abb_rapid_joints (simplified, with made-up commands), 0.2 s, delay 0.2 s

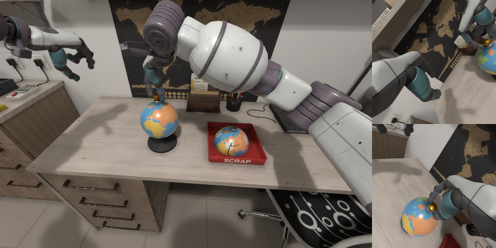R joints 113 30 -63 105 55 -93 54, 780 0 255, -1 -1 -100, 98 20 -1, 8, tips 4 37 153, 40 77 155, 9 55 84. L joints 96 48 -33 107 61 -72 -2, 839 243 341, 43 1 -90, -71 62 -33, 27, tips 21 -25 153, 22 -91 155, 8 -54 93. Torso joints 317. Base. Camera 252 -15 528, 76 -14 -63, -18 -98 0
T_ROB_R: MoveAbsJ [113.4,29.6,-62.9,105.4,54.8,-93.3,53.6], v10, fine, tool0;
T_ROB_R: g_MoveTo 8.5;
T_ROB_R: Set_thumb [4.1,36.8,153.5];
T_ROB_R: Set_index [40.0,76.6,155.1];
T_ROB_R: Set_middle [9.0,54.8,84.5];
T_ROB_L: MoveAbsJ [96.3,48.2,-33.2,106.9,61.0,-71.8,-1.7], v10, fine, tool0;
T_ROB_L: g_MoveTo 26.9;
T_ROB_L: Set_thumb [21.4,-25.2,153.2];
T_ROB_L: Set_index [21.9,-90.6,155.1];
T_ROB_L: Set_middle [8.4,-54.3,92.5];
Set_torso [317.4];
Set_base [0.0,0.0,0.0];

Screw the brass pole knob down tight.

T_ROB_R: g_MoveTo 0.0;
T_ROB_R: Set_thumb [12.5,50.3,152.9];
T_ROB_R: Set_index [34.5,62.1,152.2];
T_ROB_R: Set_middle [9.0,54.7,86.3];
T_ROB_L: g_MoveTo 26.7;
T_ROB_L: Set_thumb [21.6,-24.5,153.2];
T_ROB_L: Set_index [21.8,-90.3,155.0];
T_ROB_L: Set_middle [8.3,-54.4,92.8];
Set_base [-0.1,0.0,0.0];
